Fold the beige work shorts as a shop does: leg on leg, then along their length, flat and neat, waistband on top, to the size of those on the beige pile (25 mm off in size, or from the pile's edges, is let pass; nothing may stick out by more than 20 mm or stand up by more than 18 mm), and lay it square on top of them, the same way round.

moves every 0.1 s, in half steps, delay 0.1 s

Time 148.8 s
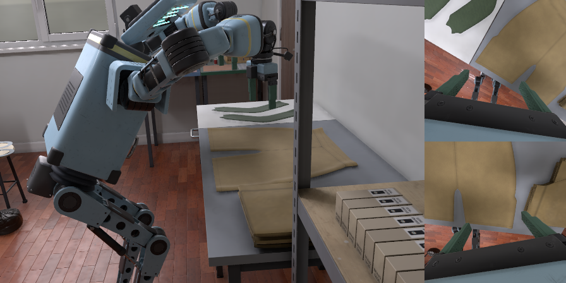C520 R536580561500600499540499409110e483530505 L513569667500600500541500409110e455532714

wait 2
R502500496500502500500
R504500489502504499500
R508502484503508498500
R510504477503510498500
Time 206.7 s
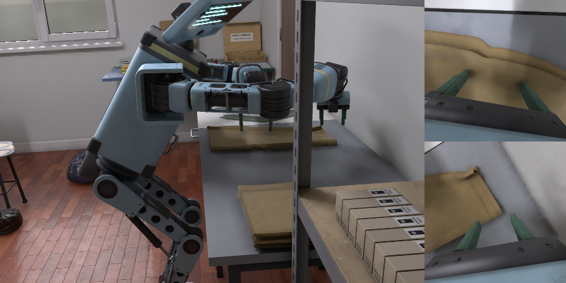C520 R606617611511592537597498476063e542572540 L540637664500600500599500486110e519588739

R498504507498486501500 L503500530
R499504506498486501504 L504500532
R499504506498486501500 L505500529e484488522
R498504507496488501500 L503500528
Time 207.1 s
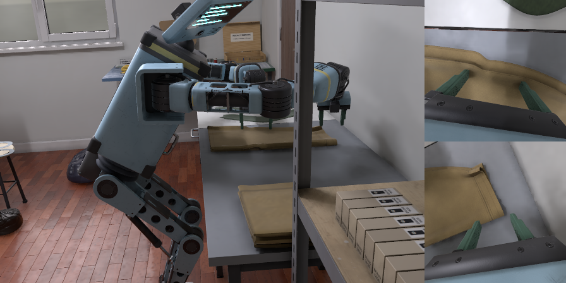C520 R606618612506593537599498488066e543573543 L541637672500600500599500486110e515588744

R499504506496488501497 L503498528
R501502504498488501500 L504498525
R499504506498490501500 L504496525
R499504506497492500500 L504492522
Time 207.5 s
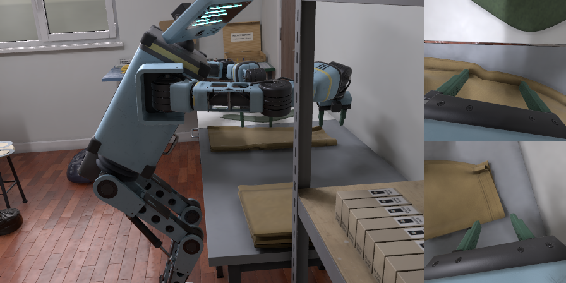C520 R605619614502593536600499497064e544573547 L542636678500600500599500486110e512586748

R499504506497490500500 L504482522
R500502503500490500500 L505474519
R500504503500492500500 L503468518
R500504503498494501500 L502468516
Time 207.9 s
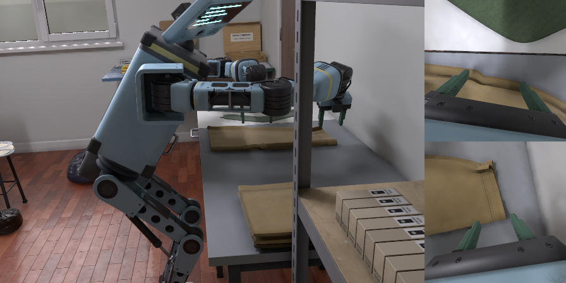C520 R605619615499594535600500504064e544573550 L543633682500600500599500486110e509584751

L502478509
L501492504
hold
hold
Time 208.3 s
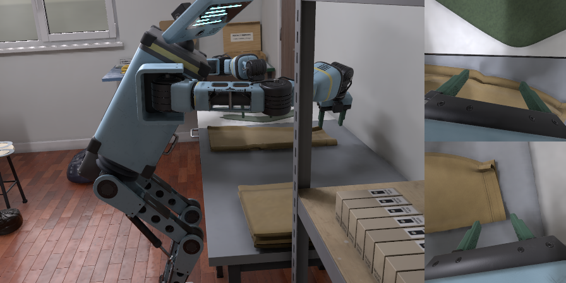C520 R605620615497594534600500507064e545573551 L543628684500600500599500486110e508581752

L520494490498498501492
R500500497 L541486481497496500484
R499500496 L549484478497496500500
R499498496 L546486478496496501493
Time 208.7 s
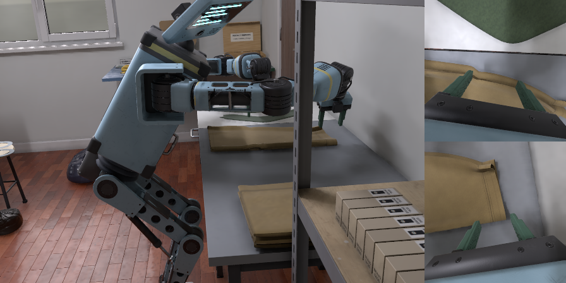C520 R605620615498594534600500507064e545573551 L547627682500600499599500487095e511581750

R499498496 L546486478
R499498496 L546486478497498500492
R498500494 L546488478497496500500
R498500494 L545490476494496499492
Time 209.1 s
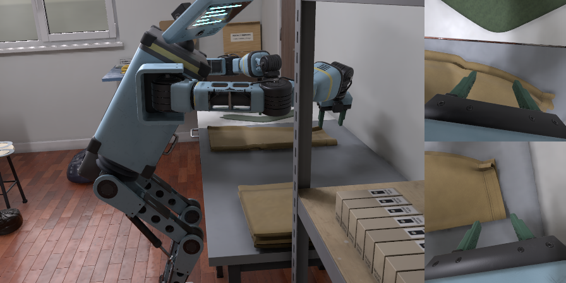C520 R605619614498594534600500507064e545573550 L559623677499600496599500490080e517580744

R498498494 L543492477494496499500
R498498494 L543494477497496500492
R498498494 L542494476497496500500
R498498494 L539494475497496500492
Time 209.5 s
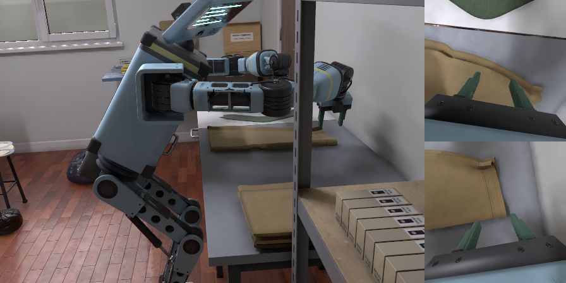C520 R604619613498594534600500507064e544573548 L568622672499600493600500493064e522580737

R497498492 L539494475496496498500
R498498491 L540496477496498498493
R498498491 L539498475497498500500
R498498494 L538500474497496500495
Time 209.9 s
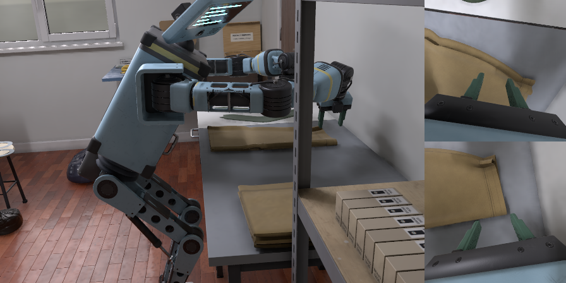C520 R604619611498594534600500507064e544573547 L577621667500600491600500495049e527579730

R497498492 L538502474497496500500
R497498492 L539502473497496500495
R498498491 L541504469497496500500
R498498491 L542506466497496500494
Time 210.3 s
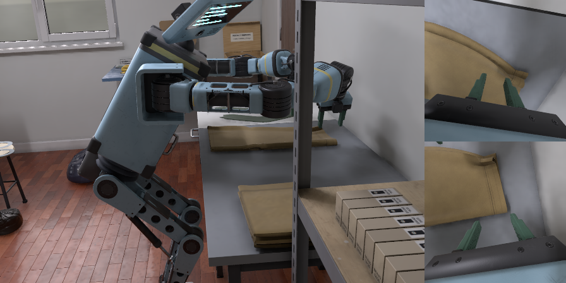C520 R603618609498594534600500507064e543573545 L585621661500599489600500498039e531579722

R498498491 L541508464496496498500
R497498492 L539508465496496498495
R497498492 L539510468497496500500
R498498491 L537510469497496500495
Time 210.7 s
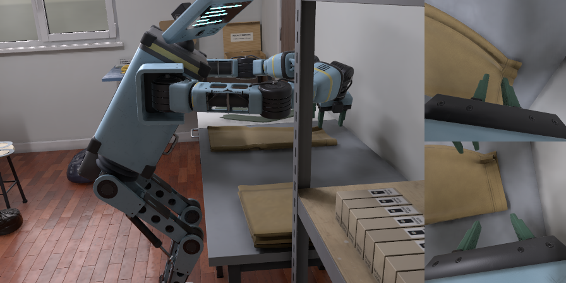C520 R603618608498594534600500507064e543573543 L593623654500599486600500501028e534578711

R498498491 L534512469497496500500
R498498491 L531512474497494500494
R497498490e497492490 L524512479
R496498491 L521514484498496497497
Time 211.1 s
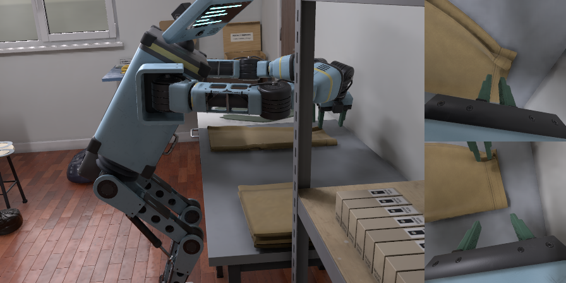C520 R602617606498594534600500507064e543573541 L601625647500599484600501505017e537578699

R497496492 L514516489
R498498491 L509518496497496500500
R498498491 L507522500
R498498491 L504528502
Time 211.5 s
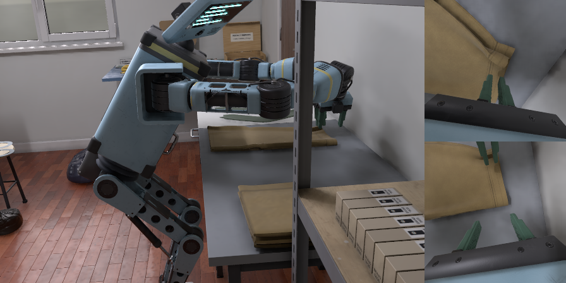C520 R602617604498594534600500507064e542572539 L604629645501598482600500507014e537578694

R498498491 L503528500
R497498492 L502526503
R497498492 L502520503
R498498491 L501512504
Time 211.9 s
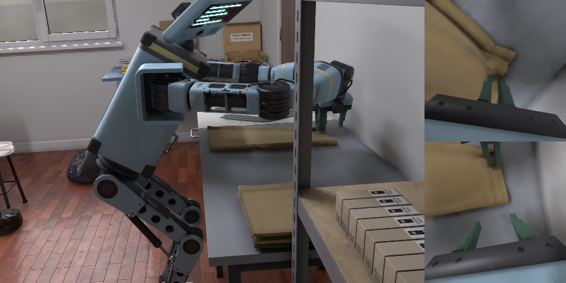C520 R601616602498594534600500507064e541572537 L604635646501598482600500507014e537581693

R498498491 L499506508
R497498492 L499502516
R498498494 L500500520
R498498494 L498500524
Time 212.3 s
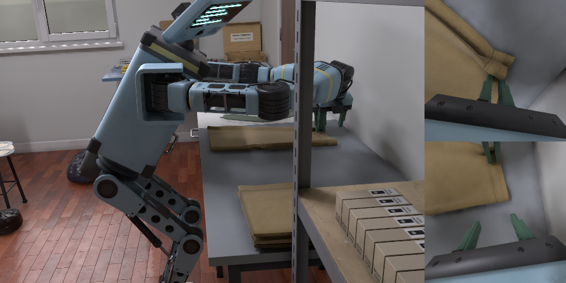C520 R601616600498594534600500507064e541572536 L604636648502598483600500507014e536582695

R498498491 L498502524
R498498491 L498500524
R498498494 L497500522
R498498494 L497500520
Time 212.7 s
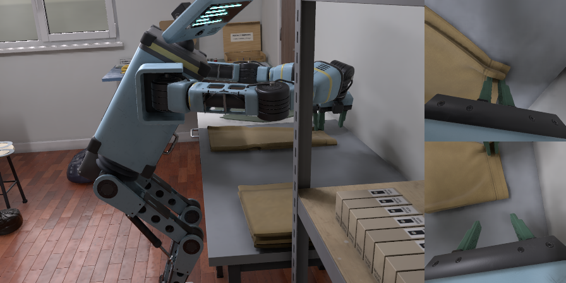C520 R600615599498594534600500507064e540572534 L604636653502598482600500507014e536583700

R498498494 L499502518
R498498494 L499502516
R499500496 L499502516
R499500496 L500502513
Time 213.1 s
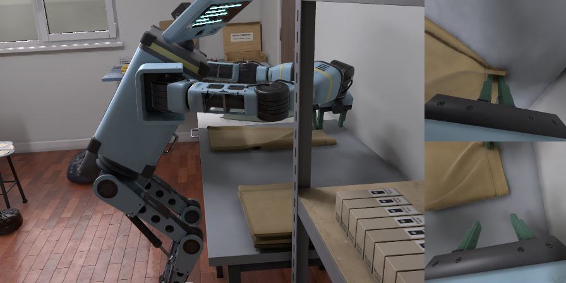C520 R600615597498594534600500507064e540572533 L604636657502598482600500507014e535583703

R499498496
R499498496 L498506501
R499498496 L500510500
R498500497 L501512502
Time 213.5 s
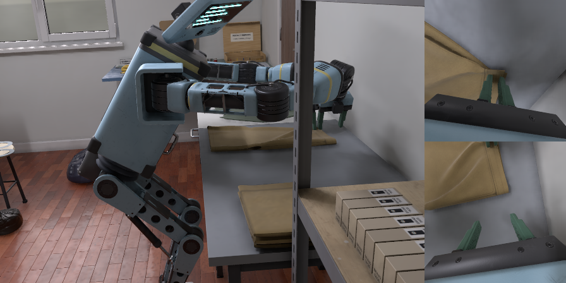C520 R600615596498594534600500507064e539572533 L603637658501598482600500507014e535583705

R499500498
hold
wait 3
L502502499
L503502498
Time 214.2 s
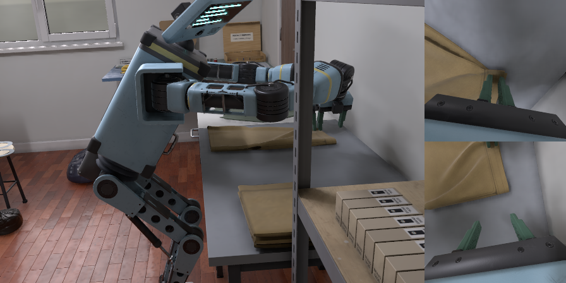C520 R599615596498594534600500507064e539572532 L604638658501598482600500507014e535584704

L502502496
L502502493
L503502490
L503502490
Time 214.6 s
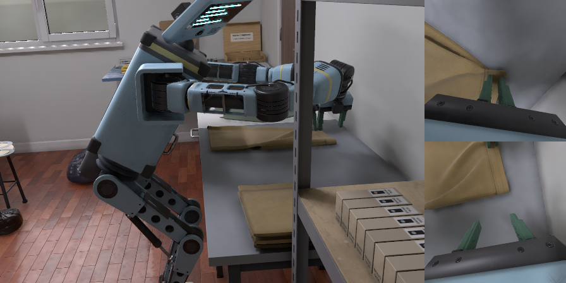C520 R599615596498594534600500507064e539572532 L604638658501598482600500507014e535584703

L501502492
L501502492
L503502490
L501502492
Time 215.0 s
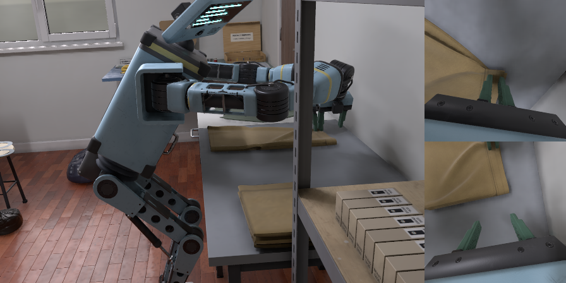C520 R599615596498594534600500507064e539572532 L604638656501598483600500507014e535583702

L500502493
L499504496
L500506497
hold
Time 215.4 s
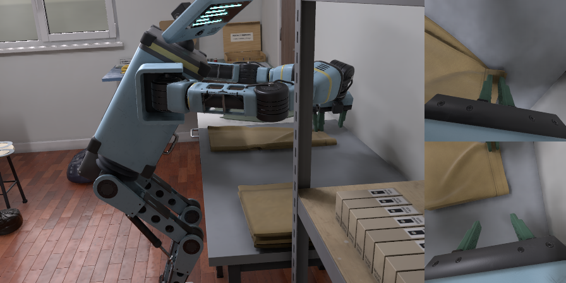C520 R599615596498594534600500507064e539572532 L604638655501598483600500507014e536583701

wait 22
L500498497
L500492497
L499486498
L498480501
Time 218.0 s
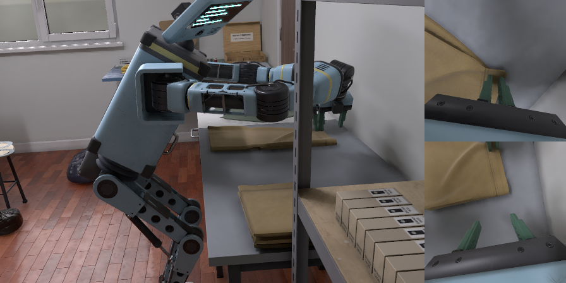C520 R599615596498594534600500507064e539572532 L604637655501598483600500507014e536583701

L498474501
L497472502
L491470504
L486468508
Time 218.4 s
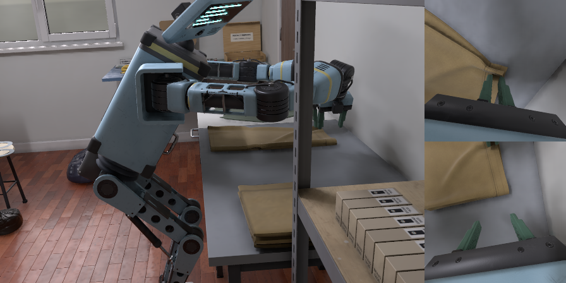C520 R599615596498594534600500507064e539572532 L604632655501598483600500507014e536581702

L478468514
L470468517
L467470520
L466472521
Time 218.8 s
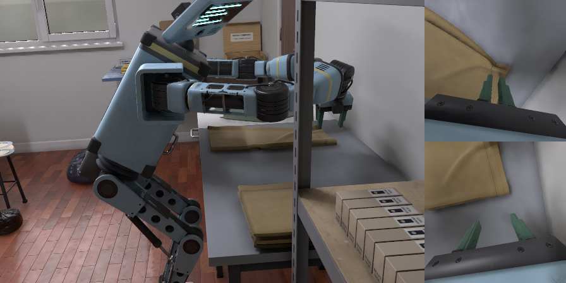C520 R599615596498594534600500507064e539572532 L599625658502598482600500507014e535579710

L472476519
L476482515
L486490508
hold
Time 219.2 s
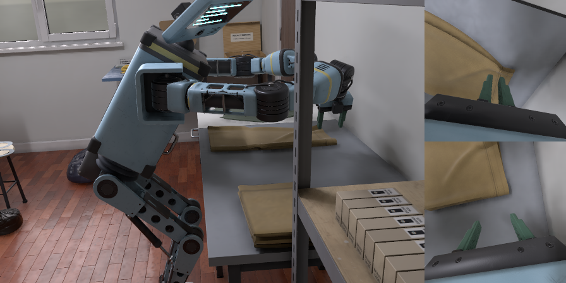C520 R599615596498594534600500507064e539572532 L594620661502598482600499507014e532578718

L500500500
hold
B499500500
B494501500
B484503501
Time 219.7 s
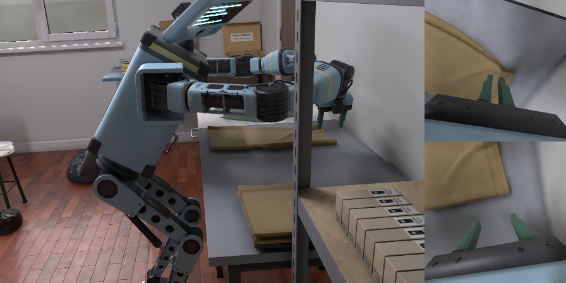C520 R599615596498594534600500507064e539572532 L592620662501598482600500507014e532578719

B473505501
B462507501
B453509501
B446510501
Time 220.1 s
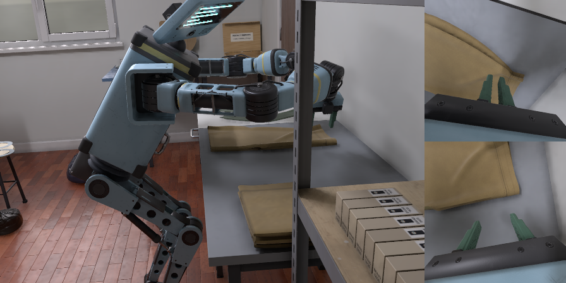C520 R589615598497594534600500507064e529572534 L582620664501598482600500508014e521578720

B440511501
B436512501
B435512501
B435512501
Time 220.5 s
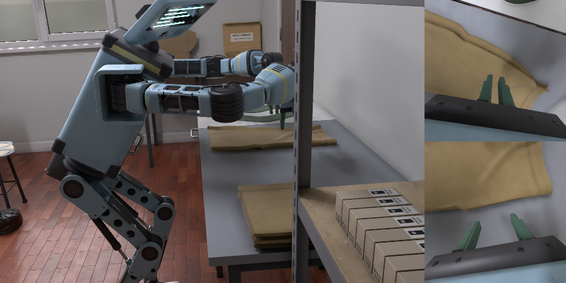C520 R563615601497594534600500508064e504572537 L556620667501598482600500508014e495578723

B438511502
B442511502
B449510501
B457508500
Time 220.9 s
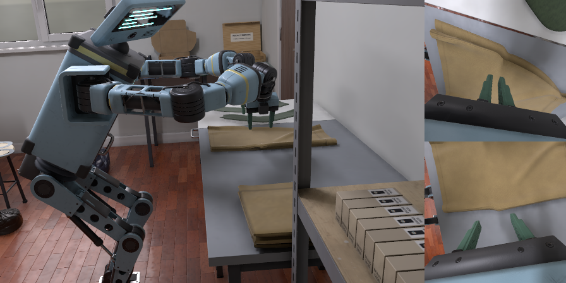C520 R536614605497594534600500508064e477572540 L528619671502598482600500508014e467578727

B467506500
B477504501
B487502501
hold
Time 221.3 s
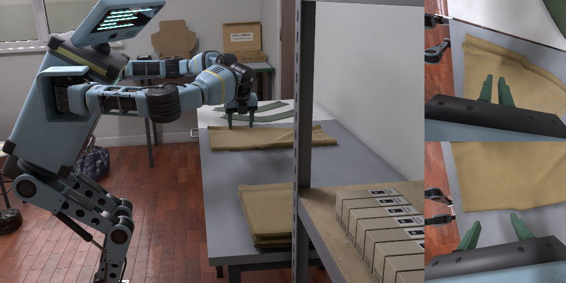C520 R520614607498594534600500508064e461572542 L512619673502598482600500508014e451578729

hold
hold
hold
hold
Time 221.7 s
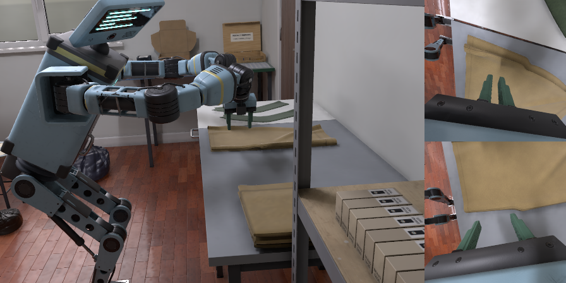C520 R520615607497594534600500508064e460572542 L512620673502598482600500509014e450578729

hold
hold
hold
L499500498
L498500494497500500500
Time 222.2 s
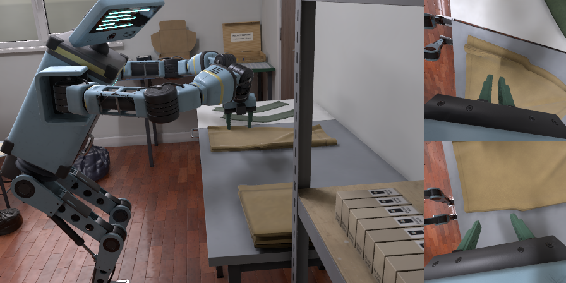C520 R519615607497594534600500508064e460572542 L511620673502598482600500509014e450578729

L498498487493500500500
L497498482490500503500e498500501
L495496476487500502500e500496503
L493494470484500502500e500498503
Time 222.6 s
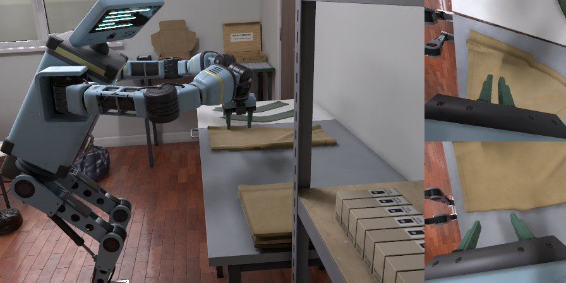C520 R519615607497594534600500508064e460572542 L511619670501598478600501509014e450578729

L491494464480500503500e499496506
L489490456475500504500e496496508
L488486451474498505500e496500505
L486482448472496506500e496502505
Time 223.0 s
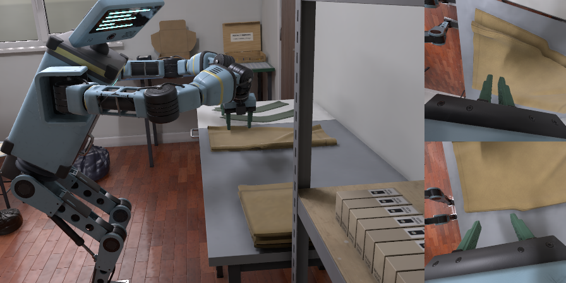C520 R519615607497594534600500508064e460572542 L509617661499592462600505508014e450577730

L485478446468494507500e498504507
L485472444464494509500e498500507
L485466444461492512500e496498511
L486458442460490513500e494496512
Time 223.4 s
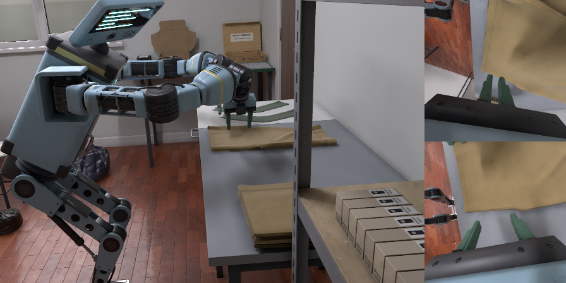C520 R519615607497594534600500508064e460572542 L505612649495580440599514510014e449577731

L488454444458488514500e494500512
L491446444458484517500e496502508
L494444449456482521500e496504508
L500438457455480524500e494496512
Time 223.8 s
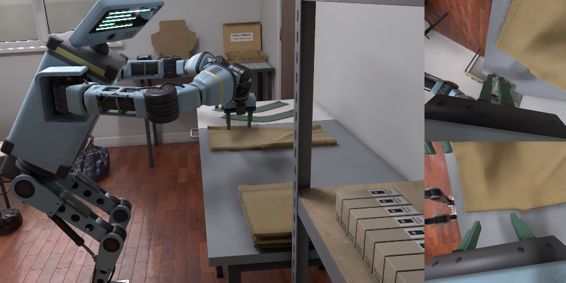C520 R519615607497594534600500508064e460572542 L503601637494557418595529514014e449577733

L506438465456476528500e494498512
L514436472457472530500e494500512
L521440479457470533500e494502512
L530444487459468536500e494502512
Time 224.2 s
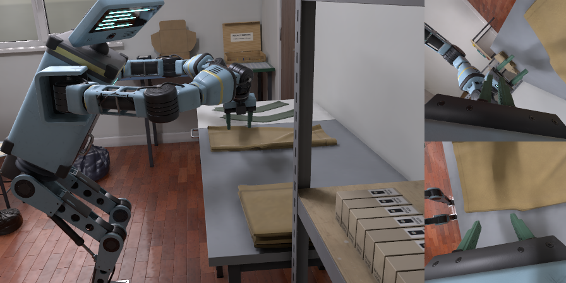C520 R519615607497594534600500508064e460571542 L505588630503528404583553518014e448576735

L539452498462466539500e494500512
L545460506463464543500e494500512
L552474516465462547500e492498513
L554490525470460550500e492500513
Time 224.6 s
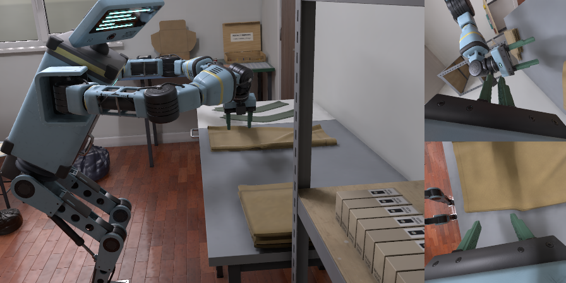C520 R519615607497594534600500508064e460572542 L513578630524504403557580517014e447576737

L556506531473460553500e491500514
L552524536477460555500e492500513
L551540541481458557500e492498513
L545550546484458558500
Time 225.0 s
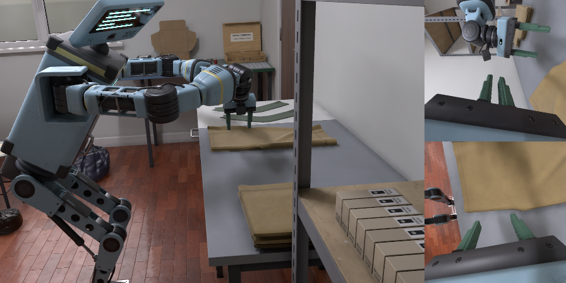C520 R519615607497594534600500508064e460572542 L524580636548501412521597512014e445576740

L537564549488458560500
L530572550493458560500e498496504
L525572549499458558500e502490499
L515568546504462555500e505488494
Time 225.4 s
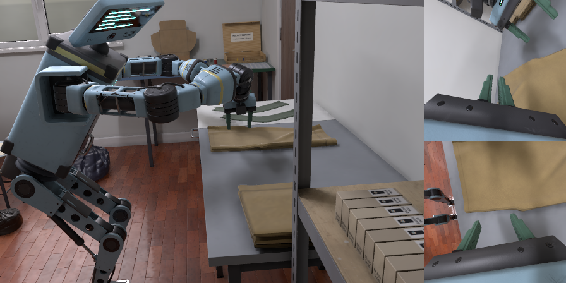C520 R519615607497594534600500508064e460572542 L533595647570524433469595501014e444576742

L504560542509464551500e505484494
L495552539513468548500e507482490
L485548534514472545500e509482486
L477540533515476544500e508482487
